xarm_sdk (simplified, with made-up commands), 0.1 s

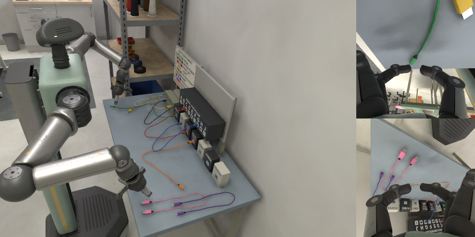R 271 -452 153, 28 26 -92, -52 85 8, 16, tips 0 -18 129, 23 101 131, 0 16 130, -23 102 129. L 329 424 53, -24 14 -96, -24 -97 -8, 16, tips 0 18 129, 23 -101 131, 0 -16 130, -23 -103 129. Base. Camera 99 -1102 1020, 36 73 -59, 92 -39 8
right.set_servo_cartesian([271.4, -451.5, 152.8, 175.1, 21.9, -150.6])
right.set_gripper_position(107)
right.move_thumb(0.0, -17.8, 128.9)
right.move_index(23.0, 101.0, 130.7)
right.move_middle(0.0, 15.9, 130.4)
right.move_ring(-23.0, 102.5, 128.9)
left.set_servo_cartesian([328.7, 424.1, 53.3, -175.4, 15.4, -12.7])
left.set_gripper_position(107)
left.move_thumb(0.0, 17.6, 128.8)
left.move_index(23.0, -100.9, 130.7)
left.move_middle(0.0, -16.0, 130.4)
left.move_ring(-23.0, -102.7, 128.9)
base.move(0.0, 0.0, 0.0)

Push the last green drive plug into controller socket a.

right.set_servo_cartesian([271.3, -451.5, 152.9, 175.1, 21.9, -150.6])
right.set_gripper_position(106)
right.move_thumb(0.0, -17.9, 129.0)
right.move_index(23.0, 103.3, 128.5)
right.move_middle(0.0, 16.1, 130.1)
right.move_ring(-23.0, 102.7, 128.6)
left.set_servo_cartesian([329.8, 424.3, 48.7, -175.2, 15.0, -21.2])
left.set_gripper_position(106)
left.move_thumb(0.0, 17.5, 128.9)
left.move_index(23.0, -103.2, 128.5)
left.move_middle(0.0, -16.8, 130.1)
left.move_ring(-23.0, -103.5, 128.8)
base.move(-0.1, 0.0, 0.0)
